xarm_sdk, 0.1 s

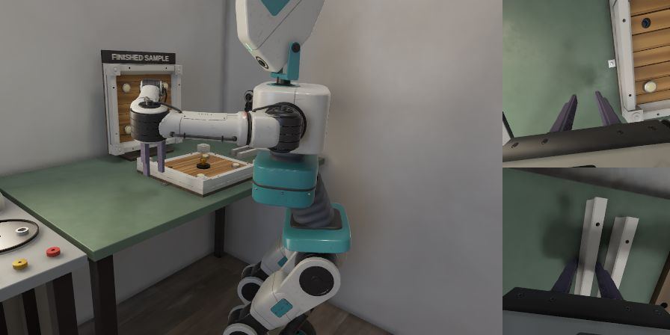R 263 -673 14, 0 1 -100, -88 47 0, 45. L 466 41 94, 0 0 -100, -52 -85 0, 45. Base. Camera 0 1104 476, 13 -94 -30, -99 -15 6
right.set_servo_cartesian([262.6, -673.1, 14.3, 180.0, 0.3, -117.9])
right.set_gripper_position(302)
left.set_servo_cartesian([466.2, 41.0, 94.4, 179.8, -0.2, -31.6])
left.set_gripper_position(300)
base.move(0.0, 0.0, 0.0)

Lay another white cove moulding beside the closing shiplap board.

right.set_servo_cartesian([262.6, -673.1, 13.3, 180.0, 0.3, -117.9])
left.set_servo_cartesian([466.2, 41.1, 94.4, 179.8, -0.2, -31.6])
